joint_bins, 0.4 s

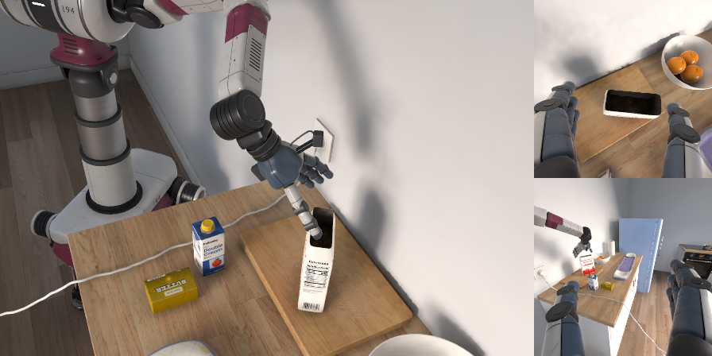R joints 137 43 47 138 -40 27 57, 439 20 1335, 44 89 -7, 89 -44 10, 126, tips 0 -75 145, 23 74 147, 0 74 147, -23 74 147. L joints 146 57 -1 72 87 69 14, 422 788 1156, -15 64 -76, 97 23 1, 126, tips 0 76 145, 23 -74 146, 0 -74 147, -23 -74 147. Torso joints 324. Camera 1122 906 1812, -72 -23 -65, -34 94 5

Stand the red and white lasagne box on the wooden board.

128 128 128 128 128 128 128 255 128 128 128 128 128 128 128 128 128 128 128 128 113 122 140 120 133 125 123 255 128 128 128 128 128 128 128 128 128 128 128 128 128
